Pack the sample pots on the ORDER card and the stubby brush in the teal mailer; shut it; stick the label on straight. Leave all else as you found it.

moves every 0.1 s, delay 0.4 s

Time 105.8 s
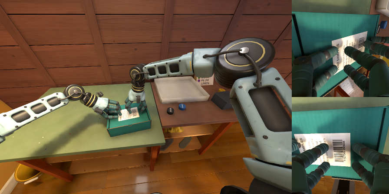C540 R485601342484599497597516520038t519473631i519528631m481528631r481473631e557523305 L462603337565574516572433516009t519514631i519488630m481487631r481514631e388559261 E487540

Li500482504
hold
Lm500487503
Li500481503
R505500500 L500505500
R514500503500499502500 L502504501i500481504
R527501506499499504500e530507502 L504504503i500481504
R542501510498498506500e545514502 L505504504499499500500
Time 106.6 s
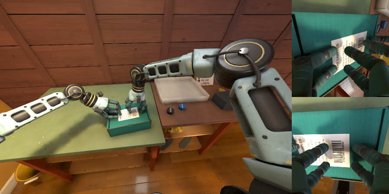C540 R486601342484599497597516520038t519473631i519528631m481527631r481473631e557523306 L462602337565574516572433516010t519514631i519488631m481487631r481514631e388558261 E487540

R547504512498498509500 L507504505m500488503
R544508511497498513500 L507504504m500489503
R533512508496498514500 L507504503
R521513505496499514500 L506504502m500490503
R511513502497500510500 L509504503i500484504m500491503
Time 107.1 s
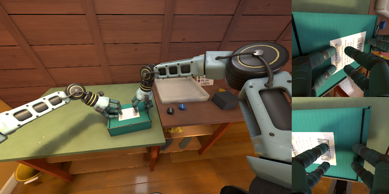C540 R496601345479598496595521522038t519473631i519528631m481527631r481473631e566525306 L463602338565574516572433516012t519514631i519485631m481485631r481514631e390558263 E487540

R504514501499500506500 L517505505i500485504m500492503
R501512500 L527505507m500493502e515499515
L536506508i500487503e520497519
L542506509i500487503m500494501
R500505499499500499500 L545506511i500488503m500495501
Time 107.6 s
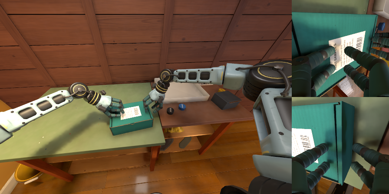C540 R507606347461592491589540522038t519473631i519528631m481527631r481473631e584535305 L466602339565574516572433517014t519514631i519483631m481483632r481514631e391558264 E487540

L543506509m500496501
R500504499 L538506506i500489503
L529506500m500497501
L519506493i500489503m500497501
L508505487i500489503m500497501
